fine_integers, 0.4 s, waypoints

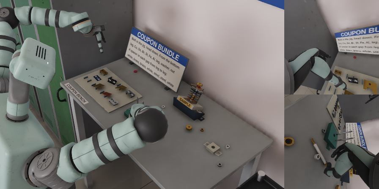R 570 -110 19, 39 -19 -90, 45 89 0, 10, tips 14 23 91, 14 55 91, 6 36 62. L 608 304 205, 24 -20 -95, -63 -77 0, 60, tips 13 10 103, 13 -88 104, 5 -37 63. Base. Camera -45 -854 937, 48 63 -61, 80 -60 0
56974,-10983,1858,6251,26230,-1391,1017,1393,2297,9090,1450,5509,9128,556,3638,6194,60795,30434,20483,28287,-10106,4489,6022,1281,1050,10325,1293,-8771,10429,542,-3692,6250,0,0,0

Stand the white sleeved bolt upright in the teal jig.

56269,-10592,-661,6247,26239,-1364,1014,1400,2343,9141,1413,5508,9212,556,3642,6208,60839,30500,20449,28296,-10111,4488,5989,1272,1031,10332,1323,-8911,10420,544,-3691,6239,-17,-80,-9
